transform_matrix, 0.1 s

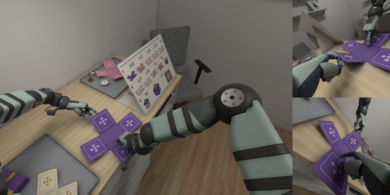R 394 130 7, 1 1 -100, 65 76 1, 0, tips 28 66 79, 24 92 102, 5 34 54, -8 31 50. L 498 349 45, -28 -33 -90, -63 77 -8, 0, tips 28 -65 79, 24 -92 102, 5 -33 54, -8 -31 50. Base. Camera 135 12 611, 69 8 -72, 12 -99 0
right matrix: -0.758 0.653 0.010 0.394 0.653 0.758 0.006 0.130 -0.004 0.011 -1.000 0.007; gripper: 0.000; thumb: 0.028 0.066 0.079; index: 0.024 0.092 0.102; middle: 0.005 0.034 0.054; ring: -0.008 0.031 0.050
left matrix: -0.720 -0.634 -0.282 0.498 -0.547 0.769 -0.331 0.349 0.427 -0.084 -0.900 0.045; gripper: 0.000; thumb: 0.028 -0.065 0.079; index: 0.024 -0.092 0.102; middle: 0.005 -0.033 0.054; ring: -0.008 -0.031 0.050
base: 0.000 0.000 0.000

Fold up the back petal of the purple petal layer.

right matrix: -0.757 0.653 0.005 0.394 0.653 0.757 -0.003 0.129 -0.006 0.001 -1.000 0.005; thumb: 0.027 0.065 0.079; index: 0.025 0.091 0.102; middle: 0.005 0.033 0.054; ring: -0.008 0.032 0.050
left matrix: -0.720 -0.633 -0.285 0.476 -0.545 0.770 -0.331 0.323 0.429 -0.083 -0.899 0.070; index: 0.025 -0.092 0.102
